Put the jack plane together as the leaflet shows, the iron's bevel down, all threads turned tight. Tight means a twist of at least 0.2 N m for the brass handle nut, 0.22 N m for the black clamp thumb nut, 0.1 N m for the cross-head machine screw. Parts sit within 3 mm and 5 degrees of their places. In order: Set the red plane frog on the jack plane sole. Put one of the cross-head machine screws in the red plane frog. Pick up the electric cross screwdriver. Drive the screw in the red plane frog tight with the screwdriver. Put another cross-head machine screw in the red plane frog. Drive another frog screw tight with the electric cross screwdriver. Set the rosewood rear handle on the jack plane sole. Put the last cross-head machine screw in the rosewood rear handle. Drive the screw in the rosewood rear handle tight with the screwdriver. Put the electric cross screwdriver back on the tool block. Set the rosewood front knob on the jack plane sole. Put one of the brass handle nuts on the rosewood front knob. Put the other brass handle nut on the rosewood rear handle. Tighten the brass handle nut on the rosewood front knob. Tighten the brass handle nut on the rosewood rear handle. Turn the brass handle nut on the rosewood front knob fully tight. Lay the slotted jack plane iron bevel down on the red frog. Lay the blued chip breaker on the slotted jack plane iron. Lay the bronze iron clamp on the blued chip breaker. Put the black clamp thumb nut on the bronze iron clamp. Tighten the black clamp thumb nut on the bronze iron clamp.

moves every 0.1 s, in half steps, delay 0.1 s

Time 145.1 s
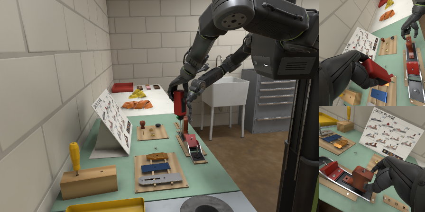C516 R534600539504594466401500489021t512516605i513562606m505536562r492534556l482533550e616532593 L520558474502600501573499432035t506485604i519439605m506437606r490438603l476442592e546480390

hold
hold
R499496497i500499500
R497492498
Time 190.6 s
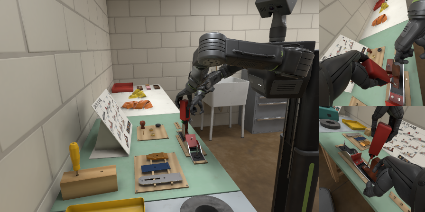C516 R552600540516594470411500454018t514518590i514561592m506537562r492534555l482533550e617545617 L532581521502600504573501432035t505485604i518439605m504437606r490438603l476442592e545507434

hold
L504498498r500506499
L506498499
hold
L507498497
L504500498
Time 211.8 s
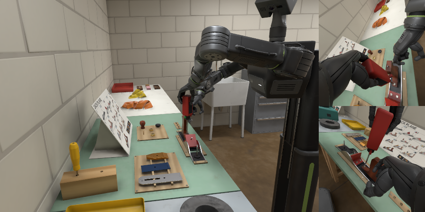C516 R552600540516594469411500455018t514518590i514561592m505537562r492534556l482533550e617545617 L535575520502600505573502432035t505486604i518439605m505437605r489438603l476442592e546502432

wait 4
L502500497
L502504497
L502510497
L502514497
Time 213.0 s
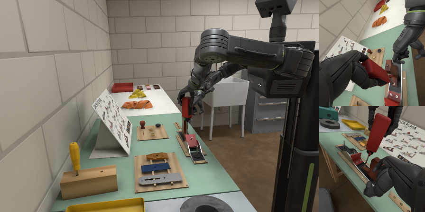C516 R552600540516594469411500455018t514518590i514561592m505537562r492534556l482533550e617545617 L535578520503600505573502432035t504485603i518439605m505437606r489438603l476442592e546505432

L504508498
L502508497
L502508497
hold
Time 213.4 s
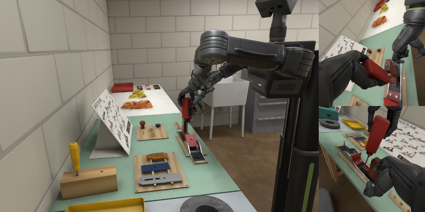C516 R552600540516594470411500455018t514518590i514561592m505537562r492534556l482533550e617545617 L535578520502600505573502432035t503485603i518439605m505437605r489437603l476442592e545506432

hold
hold
hold
Lt510457482
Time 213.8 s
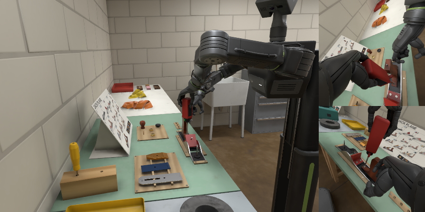C516 R552600540516594469411500455018t514518590i514561592m505537562r492534556l482533550e617545617 L535579520502600505573502432035t503485603i518439605m505437605r489437603l476442592e545506432

hold
L502508497
hold
hold
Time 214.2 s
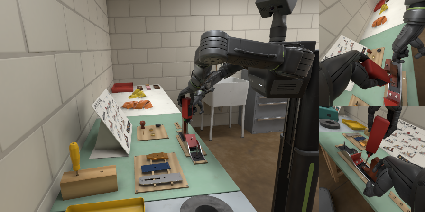C516 R552600540516594469411500455018t514518590i514561592m505537562r492534556l482533550e617545617 L535579520502600505573502432035t503485603i518439605m505437605r489437603l476442592e545506432

hold
hold
hold
Lt511457482r500508498
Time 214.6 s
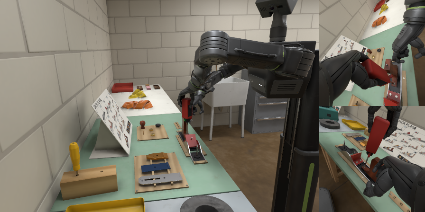C516 R552600540516594469411500455018t514518590i514561592m505537562r492534556l482533550e617545617 L535579520502600505573502432035t504485603i518439605m505437605r489437603l476442592e545506432

hold
hold
hold
hold
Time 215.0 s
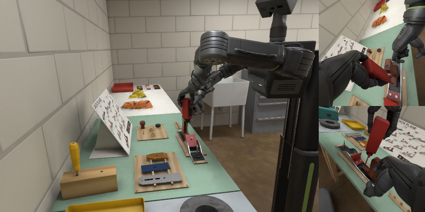C516 R552600540516594469411500455018t514518590i514561592m505537562r492534556l482533550e617545617 L535579520502600505573502432035t505486604i518439605m505437605r489438603l476442592e545506432

L502506497
hold
hold
L502506497
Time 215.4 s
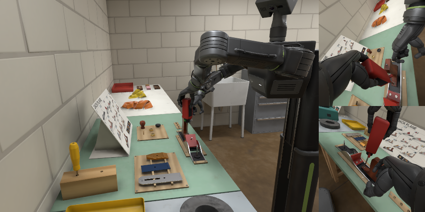C516 R552600540516594469411500455018t514518590i514561592m505537562r492534556l482533550e617545617 L535579520502600505573502432035t505486604i518439605m505437605r489438603l476442592e545506432

hold
hold
hold
L502506497
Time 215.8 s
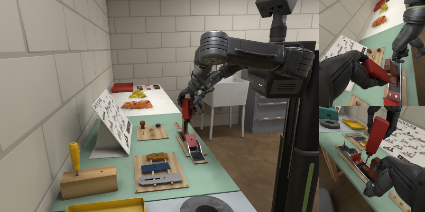C516 R552600540516594469411500455018t514518590i514561592m505537562r492534556l482533550e617545617 L535579520502600505573502432035t505486604i518439605m505437605r489438603l476442592e545506432

hold
hold
hold
L501506498
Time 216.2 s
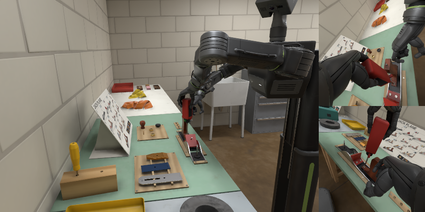C516 R552600540516594469411500455018t514518590i514561592m505537562r492534556l482533550e617545617 L535579520502600505573502432035t505486604i518439605m505437605r489438603l476442592e545506432

hold
hold
L502506497
hold
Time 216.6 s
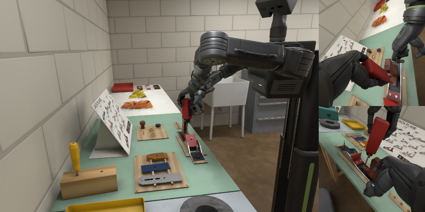C516 R552600540516594469411500455018t514518590i514561592m505537562r492534556l482533550e617545617 L535579520502600505573502432035t505486604i518439605m505437605r489438603l476442592e545506432

hold
L502506497
hold
hold
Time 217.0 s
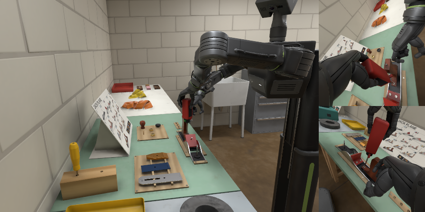C516 R552600540516594469411500455018t514518590i514561592m505537562r492534556l482533550e617545617 L535579520502600505573502432035t505486604i518439605m505437605r489439603l476442592e545506432

hold
hold
Lt507457481m499514496r502506499
hold
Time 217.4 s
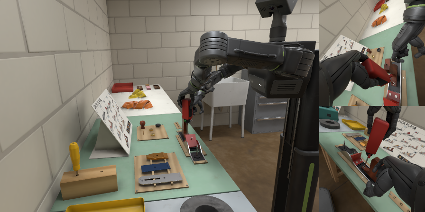C516 R552600540516594469411500455018t514518590i514561592m505537562r492534556l482533550e617545617 L535580520503600505574502432035t507486604i517438605m505437605r489439603l476442592e545506432

hold
hold
hold
Lt500457480i500526491
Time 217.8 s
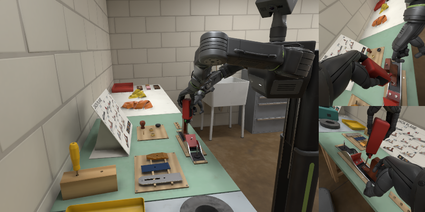C516 R552600540516594470411500455018t514518590i514561592m505537562r492534556l482533550e617545617 L535580520503600505574501433036t512486604i517437605m503438605r489441602l476442592e545506432

hold
Lt494457480
hold
Li502528490
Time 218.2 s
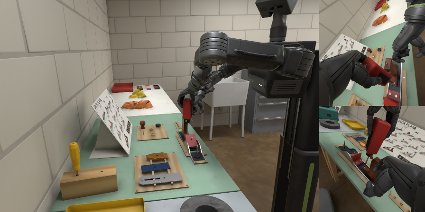C516 R552600540516594470411500455018t514518590i514561592m505537562r492534556l482533550e617545617 L534580520502600505575502434035t518485604i514436605m502439605r490443602l476442592e545506432

hold
hold
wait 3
Rt499494500i499505500 L503504499500502500500
R502496497t499489502i499511502 L504504498500496500500
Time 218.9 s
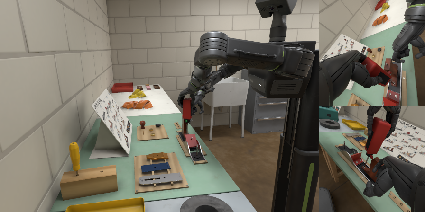C516 R552600540516594469411500455018t514518590i514561592m505537562r492534556l482533550e617545617 L535580520502600505575502434035t518485604i514436605m502439605r490443602l476442592e545507432

R502492497t499489503i499511503 L504502498500488500500
R501488498t499493503 L504500498500480500500
R501486498 L504500498500472500500e498504518
R501484498 L502498497500468500500
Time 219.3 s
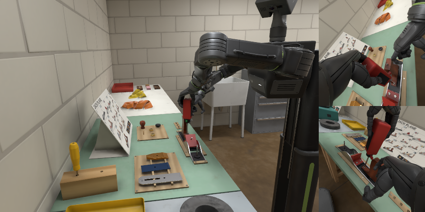C516 R552599540516594469411500455035t513507593i513573595m505537562r492534556l482533550e617545617 L535580520502600505580501440035t516485604i515436605m502439605r490441602l476442592e545507434

R501484498 L502496497500468500500
R501484498 L502496497500470500500t495457481i502528491m502513496r500505499
R502484497 L502494497500474500500
R502484497 L502492497500476500500t497457481i501526492
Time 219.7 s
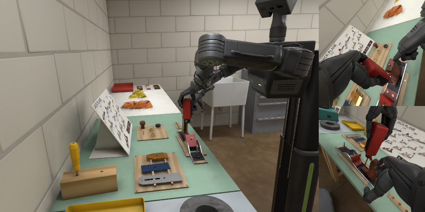C516 R552597540516594470411500455036t512506594i513573595m505537562r492534556l482533550e617544618 L535580520501600505590501456036t509485604i518437605m504437606r490438603l476442592e545508437

R502484497 L504490498502478501500
R504486498 L504488498502478501500t499457481i498523493e500496517
R504490498 L504482498502482501500e503488514
R505492496 L504474498500488500500
